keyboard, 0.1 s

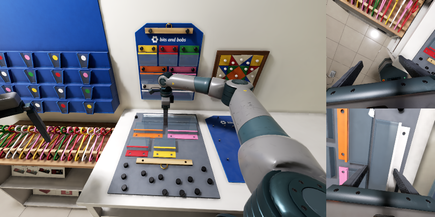R 17 510 666, 0 100 0, 3 0 100, 91. L -445 324 273, 0 100 0, 82 0 57, 128. Base. Head -35 33. Camera 1342, 0 55 84, 100 0 0

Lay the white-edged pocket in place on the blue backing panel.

-
